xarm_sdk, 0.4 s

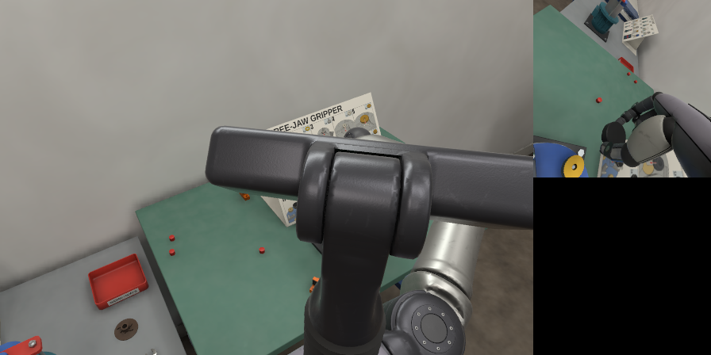R 519 -319 1015, 1 0 -100, 44 90 1, 17, tips 13 18 105, 13 58 105, 5 38 52, -9 36 47. Base. Camera -73 125 1721, 68 -35 -64, -50 -87 -5
arm.set_servo_cartesian([518.8, -319.0, 1015.4, 179.7, 0.3, 153.7])
arm.set_gripper_position(180)
arm.move_thumb(12.8, 18.3, 104.5)
arm.move_index(13.0, 58.5, 105.2)
arm.move_middle(5.2, 37.5, 52.5)
arm.move_ring(-9.1, 36.3, 47.0)
base.move(0.0, 0.0, 0.0)

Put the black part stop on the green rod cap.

arm.set_servo_cartesian([473.8, -396.4, 1006.1, 179.8, -0.1, 165.4])
arm.set_gripper_position(23)
arm.move_thumb(14.4, 35.8, 100.3)
arm.move_index(15.1, 42.5, 100.4)
arm.move_middle(5.2, 37.6, 52.4)
arm.move_ring(-8.6, 36.0, 46.9)
